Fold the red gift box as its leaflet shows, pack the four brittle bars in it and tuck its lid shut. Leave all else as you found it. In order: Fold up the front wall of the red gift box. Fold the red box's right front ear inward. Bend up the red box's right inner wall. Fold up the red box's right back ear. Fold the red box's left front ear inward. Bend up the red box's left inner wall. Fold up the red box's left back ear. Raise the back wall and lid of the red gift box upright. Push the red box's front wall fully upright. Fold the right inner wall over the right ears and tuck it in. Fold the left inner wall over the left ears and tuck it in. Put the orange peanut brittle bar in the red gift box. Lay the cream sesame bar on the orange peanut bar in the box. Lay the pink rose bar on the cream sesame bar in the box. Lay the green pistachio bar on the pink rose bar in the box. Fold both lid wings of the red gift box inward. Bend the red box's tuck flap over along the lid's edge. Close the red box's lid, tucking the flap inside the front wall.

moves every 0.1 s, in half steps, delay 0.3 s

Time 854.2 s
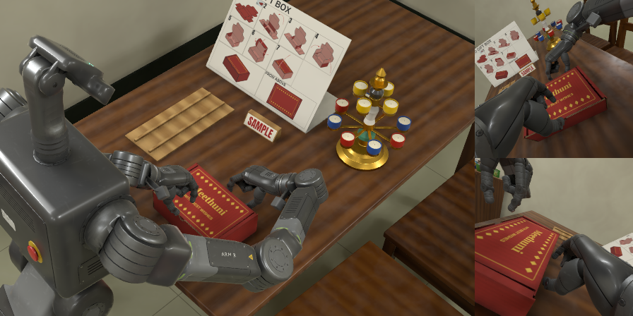C546 R519852558452588507434459563026t515518624i515576625m506543574r490541566l478539559e530807473 L486835536521598496428512432021t515478624i515428625m506457574r490460566l479461559e409832567

R552440458494526494500 L458490615485508518500
R571440431492538493500 L448480613491512514500
R581438415492544493500 L444474612494512513500
R586440400488552492500t500499500e530462358 L441472615496514511500
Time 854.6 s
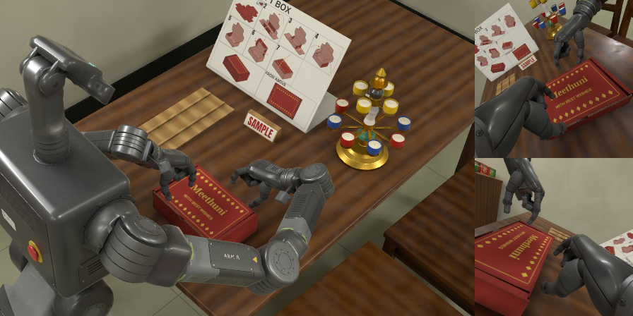C546 R524844556454588509437461567042t515508624i515586625m506543574r490541566l478539559e533805470 L481835552510599486426498433040t515490624i515415625m506457574r490460566l479461559e402828576

R579448396484556491500e521450355 L443474614494514511500
R576454390482558490500e510442356 L443474616494514511500
R568460396484552491500e498442373 L445474608495512509500
R544472430489534494500 L463480572498508506500
